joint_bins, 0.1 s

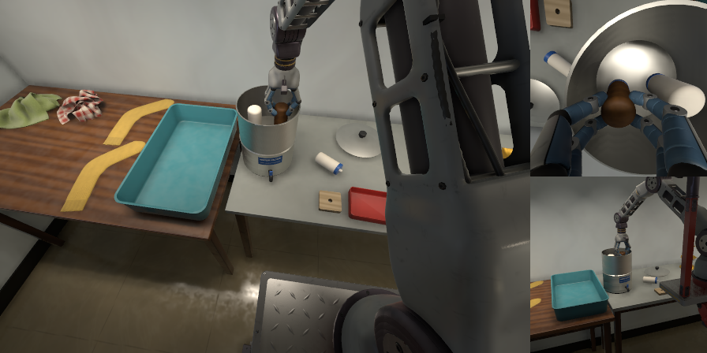R joints -20 47 82 0 51 -76, 843 227 252, 1 0 -100, -11 99 0, 28, tips 19 -22 146, 18 22 146, -18 21 146, -18 -22 145. Torso joints 509. Base. Camera 228 200 729, 57 8 -82, 13 -99 0

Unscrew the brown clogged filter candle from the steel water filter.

128 128 128 128 128 87 27 128 128 128 128 128 128 128 128 128 128 128 128 128 128 128 128
